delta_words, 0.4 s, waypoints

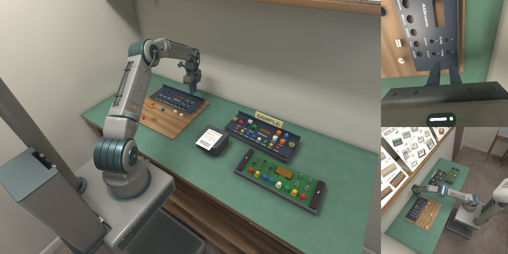R -28 721 1046, 0 100 -1, 59 1 81, 18. Base. Camera 820, -4 69 72, 100 6 0

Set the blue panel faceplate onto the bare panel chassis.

R left 67 down 16 away 95 tipaway 0 B500500500
